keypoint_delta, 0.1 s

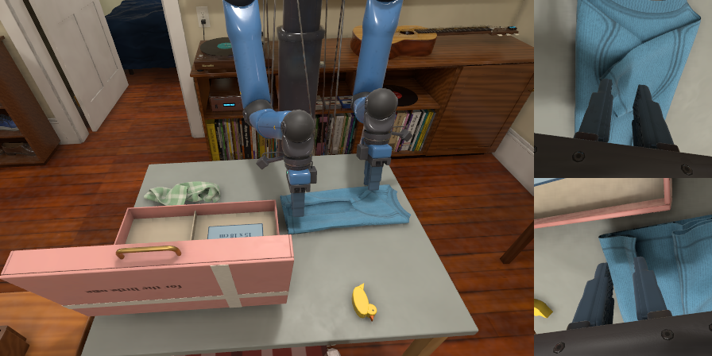R 68 605 536, 2 95 -30, -5 30 95, 24. L 283 599 623, 2 95 -30, 6 -31 -95, 25. Base. Camera 662, -1 68 74, 100 2 0

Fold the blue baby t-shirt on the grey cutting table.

R500496486501507513500502514 L500496486501507513500502514 B500500500
